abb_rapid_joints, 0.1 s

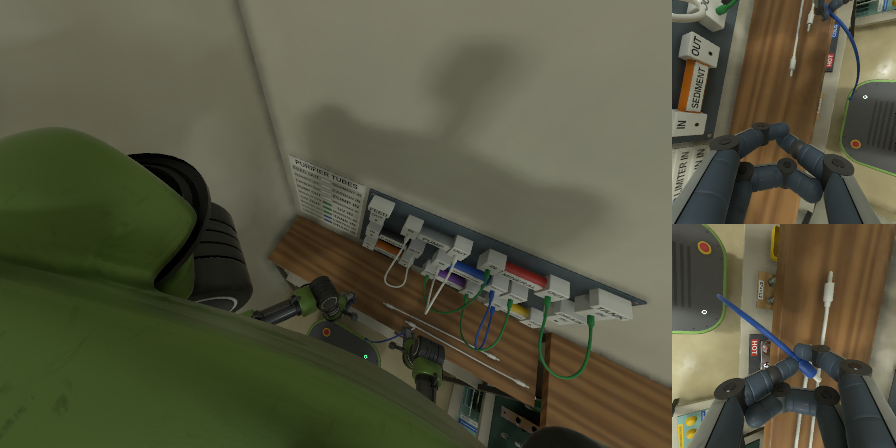R joints -5 -30 95 2 -75 -10, 266 -183 798, 48 17 -86, 84 19 50, 0, tips 0 6 137, 12 19 146, -12 -20 98. L joints -35 -35 116 19 -78 27, 260 63 913, 53 -29 -80, -85 -11 -52, 0, tips 0 0 143, 12 -3 141, -12 21 98. Torso joints 806. Base. Camera 88 32 1795, 43 24 -87, 49 -87 0
T_ROB_R: MoveAbsJ [-5.4,-30.0,95.2,1.5,-75.2,-9.8], vmax, fine, tool0;
T_ROB_R: g_MoveTo 0.0;
T_ROB_R: Set_thumb [0.0,5.9,136.8];
T_ROB_R: Set_index [11.5,18.7,146.4];
T_ROB_R: Set_middle [-11.5,-20.4,97.9];
T_ROB_L: MoveAbsJ [-35.3,-34.9,115.8,18.9,-78.2,27.0], vmax, fine, tool0;
T_ROB_L: g_MoveTo 0.0;
T_ROB_L: Set_thumb [0.0,0.4,143.1];
T_ROB_L: Set_index [11.5,-3.3,141.5];
T_ROB_L: Set_middle [-11.5,20.6,98.4];
Set_torso [806.1];
Set_base [0.0,0.0,0.0];

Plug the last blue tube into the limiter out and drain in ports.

T_ROB_R: MoveAbsJ [-5.4,-30.0,95.2,1.5,-75.3,-9.8], vmax, fine, tool0;
T_ROB_R: Set_thumb [0.0,21.4,125.1];
T_ROB_R: Set_index [11.5,-7.7,134.4];
T_ROB_R: Set_middle [-11.5,-21.8,97.6];
T_ROB_L: Set_thumb [0.0,-6.8,139.3];
T_ROB_L: Set_index [11.5,5.1,137.3];
T_ROB_L: Set_middle [-11.5,21.6,97.7];
Set_base [0.0,-0.1,0.0];
